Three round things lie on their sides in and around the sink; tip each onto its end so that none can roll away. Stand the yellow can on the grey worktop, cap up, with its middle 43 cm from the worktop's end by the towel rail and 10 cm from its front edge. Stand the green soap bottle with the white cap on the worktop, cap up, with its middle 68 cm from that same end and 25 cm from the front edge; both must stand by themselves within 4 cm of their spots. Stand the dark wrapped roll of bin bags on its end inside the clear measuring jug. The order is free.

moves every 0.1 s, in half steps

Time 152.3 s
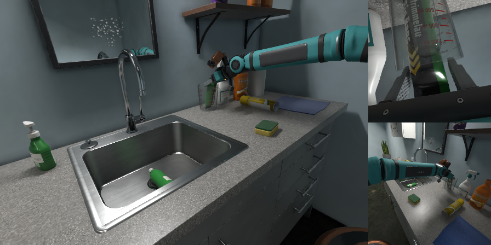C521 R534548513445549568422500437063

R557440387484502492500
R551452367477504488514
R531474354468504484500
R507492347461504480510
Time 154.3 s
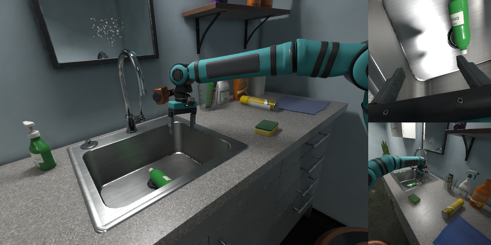C521 R492584428493599486418486445093

R430616420470492467500
R433612419472492466500
R438604419479492467500
R444594425482494469500
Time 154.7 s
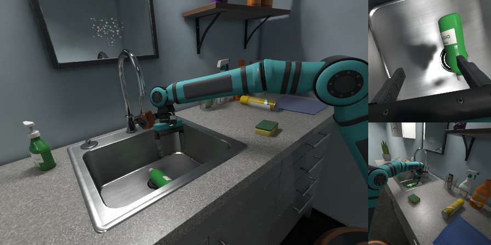C521 R482599417509596474418492443093

R453578434487494473500
R464560446488494479500
R478538464494496486500
R489518481
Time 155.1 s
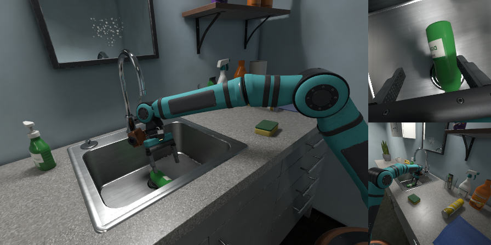C521 R475611408523592469420500441093

hold
hold
hold
hold
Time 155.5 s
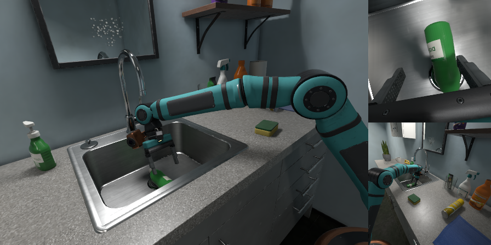C521 R475611407524592468420500441093

R492510494496500498500
R484522487493500496500
R476542481490500493500
R475554478490500493500
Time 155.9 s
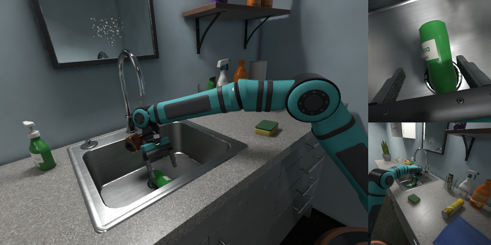C521 R472615406526590465420500441093

R480558481492500494500
R488556485
R495546488496500498500
R499536493
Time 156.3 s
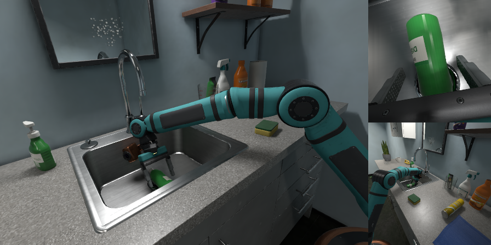C521 R470624403528588463420501440093

R500524496
hold
hold
R503498499500500500460
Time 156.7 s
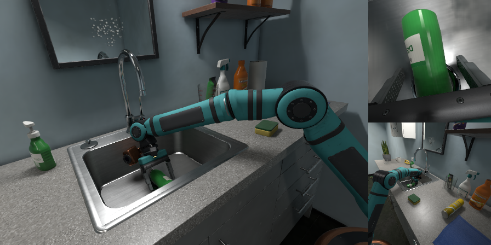C521 R470626403528588463420500440093

R503496499500500500460
R503496499500500500460
R503496499500500500478
hold
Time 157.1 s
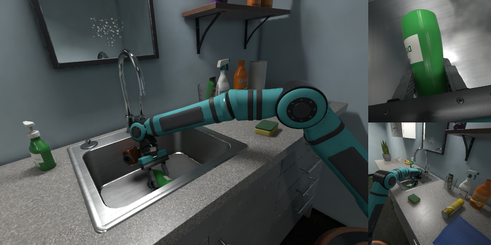C521 R470626403528588463420501440046

hold
hold
hold
hold
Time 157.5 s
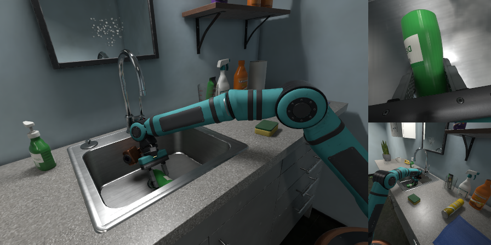C521 R470626403528588462420501440046

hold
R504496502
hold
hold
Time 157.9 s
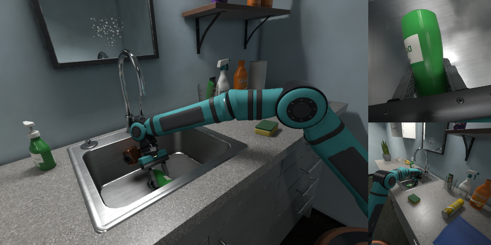C521 R470626403528588462420500441046

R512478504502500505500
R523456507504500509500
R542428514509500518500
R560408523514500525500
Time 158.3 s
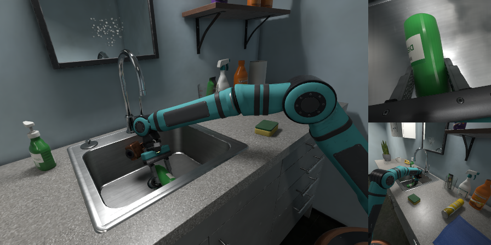C521 R472622404525590464420499441051

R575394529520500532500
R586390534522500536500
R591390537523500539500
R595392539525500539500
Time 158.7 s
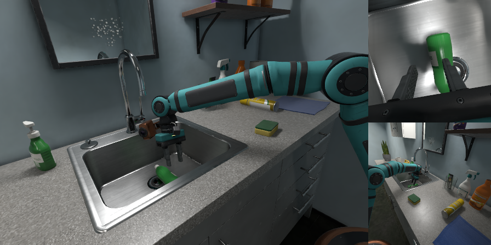C521 R486604410506597475421489440041

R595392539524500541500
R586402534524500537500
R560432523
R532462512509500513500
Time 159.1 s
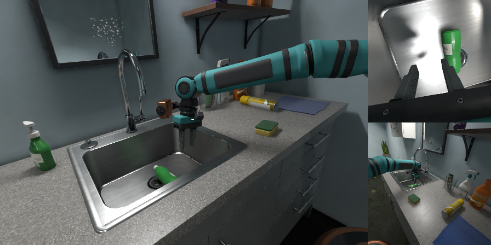C521 R498591414489598485423482438041

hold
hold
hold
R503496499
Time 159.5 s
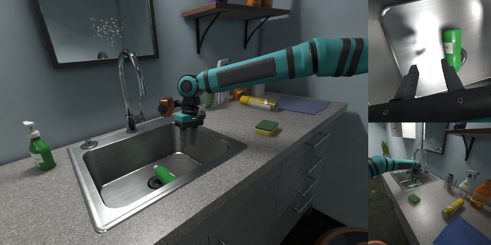C521 R498590415488598486424482438041

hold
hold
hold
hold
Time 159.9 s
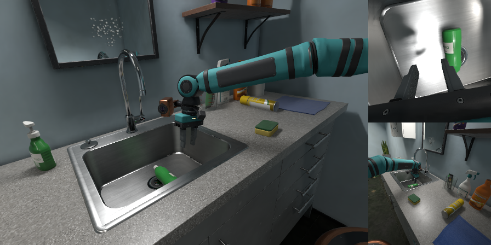C521 R498590415488598486424482438041

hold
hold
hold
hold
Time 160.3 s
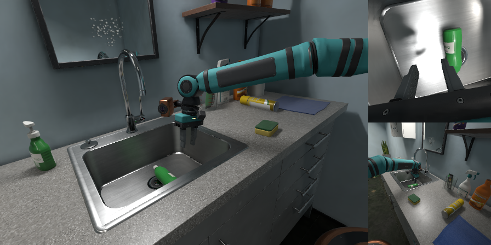C521 R498590415488598486424482438041

hold
hold
R491510500496500496517
R479526498491500491534
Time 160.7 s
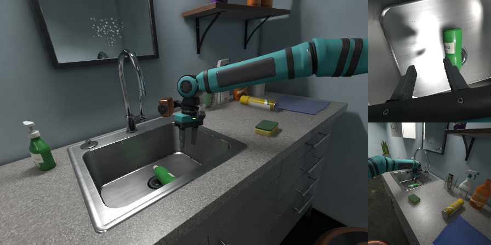C521 R498591415488598485423482438060

R459548497484502483500
R442564495480502477522
R428570488479502471500
R418570481481502466500
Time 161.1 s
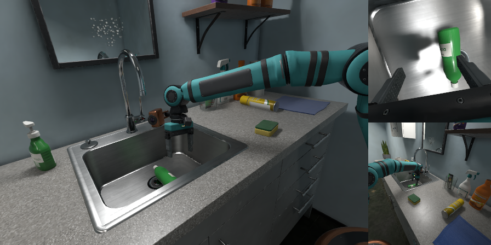C521 R488600414500597476421485441093

R418562472486502466500
R421554469490500466500
R434540471494500472500
R447530476496500478500
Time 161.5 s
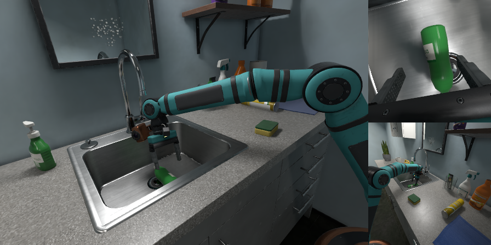C521 R478608410515595471419495442093

R469516482498500486500
R485506490
hold
hold
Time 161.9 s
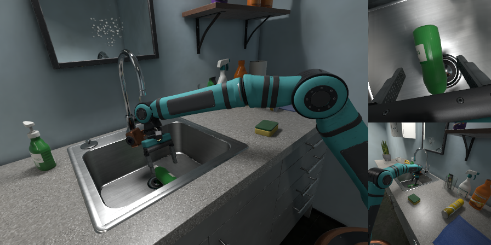C521 R473610408521593470419500442093

hold
hold
R502520501495500497500
R502542501490500493500
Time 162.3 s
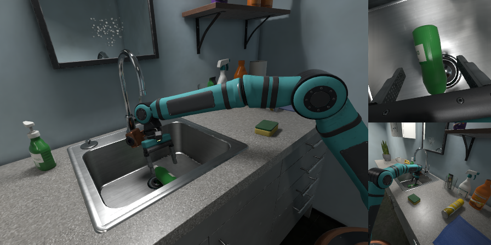C521 R473612408521593470419500442093

R504564500488498492500
R503572499490498493500
R506564496
R506552496496500498500
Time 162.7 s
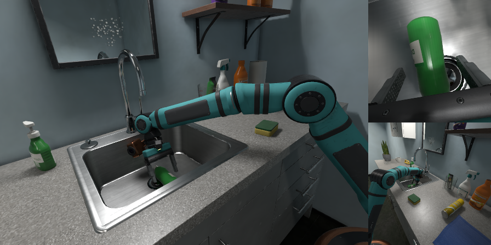C521 R473622408525590465419500441093

R505534498
hold
hold
R503498499500500500460
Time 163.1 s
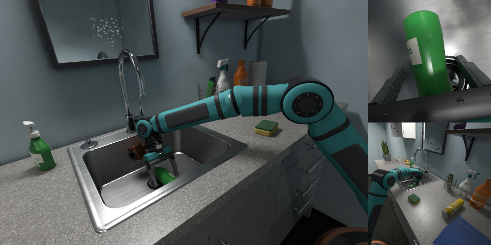C521 R474626408526590465419500441091

R503498499500500500460
R503498499500500500461
hold
R502496501
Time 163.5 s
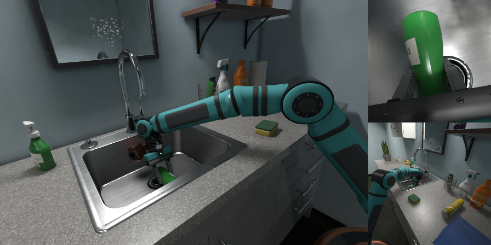C521 R474626408526590464419500441046

hold
hold
hold
hold
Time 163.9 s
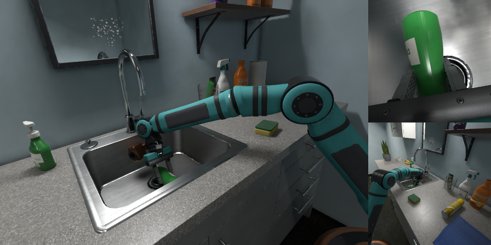C521 R474626408526590464419500441045

R510476503504500504500
R519452507508500511500
R537418516515500519500
R553394524521500529500
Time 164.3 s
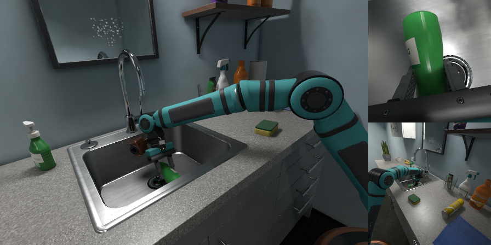C521 R476619409521593468419498441045

R568378530529500537500
R575370533533500541500
R579368535535500542500
R578370537535500542500
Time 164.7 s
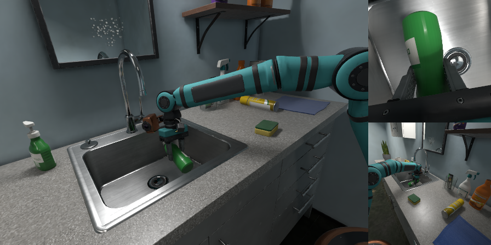C521 R487601414500599484420491440045

R580372538535500542500
R580372538536500545500
R581370539536500545500
R580370538536500545500
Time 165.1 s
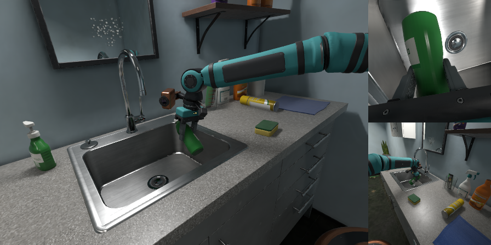C521 R499582420478597502423484438045

R581370539537500543500
R582374541537500541500
R587380546541498539500
R591390550542498537500
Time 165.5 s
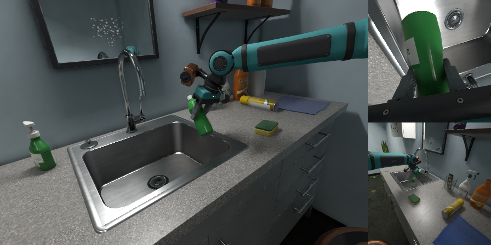C521 R511564427457588520428480434045

R597402560544498533500
R602414565546498532500
R605430568548498529500
R605450568549498527500
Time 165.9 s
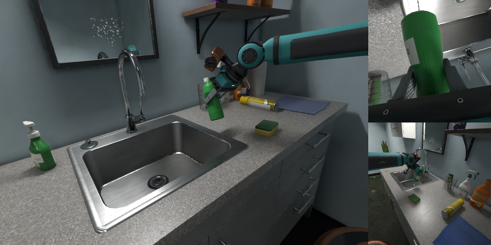C521 R526551437443573538432484429045

R605480571550498525500
R602510569548500524500
R592540562544500520500
R580558551537500516500
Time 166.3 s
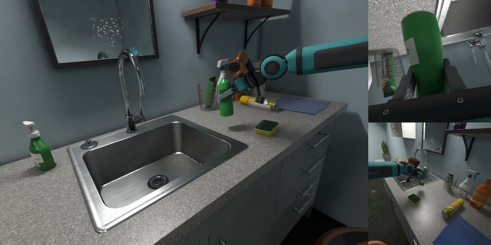C521 R540553447435554553434494425045

R563568539528500512500
R548568529521500508500
R531558518
R520546510508500502500
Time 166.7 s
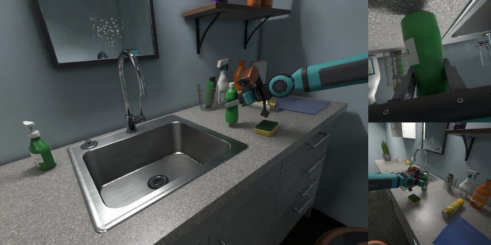C521 R547563451432545558434499425045

R509528504
R506514501
hold
hold
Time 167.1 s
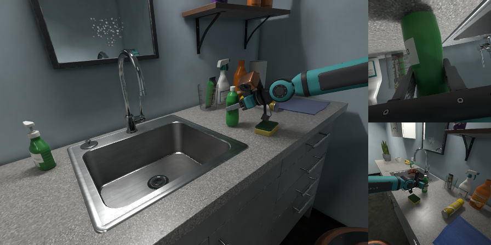C521 R548566452432544559434500425045

hold
hold
hold
R501498498
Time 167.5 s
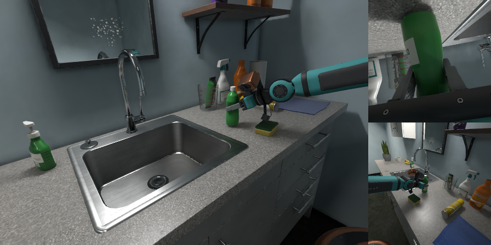C521 R548566452432544559434500425045

R499498497
hold
hold
hold
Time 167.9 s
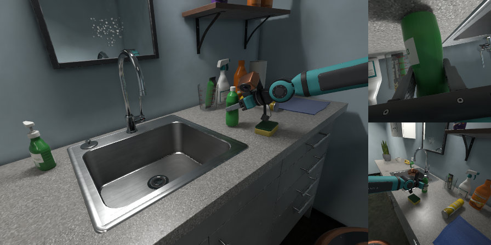C521 R548566452432544559434500425045

hold
R501500498
R501504498
R501508498
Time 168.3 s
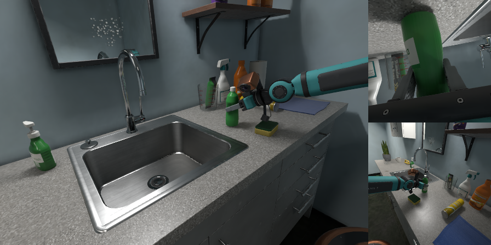C521 R548567452432544559434500425045

R501512498
R503514499
R503514499
R501496498
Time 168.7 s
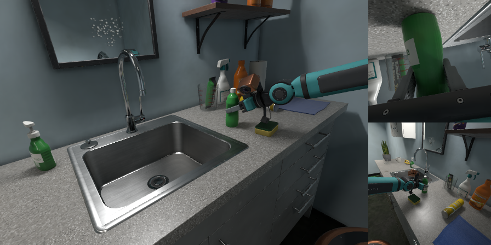C521 R548568452432543559434500425045

hold
hold
hold
hold
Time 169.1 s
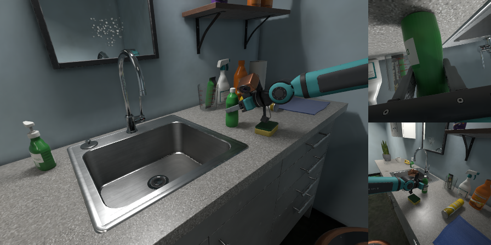C521 R548568452432544559434500425045

hold
R503498499500500500540
R503498499502500501540
R503498499502500501540
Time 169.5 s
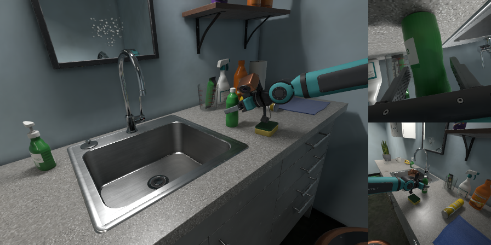C521 R548568452432544559434500425081

R501498498500500500522
hold
hold
hold
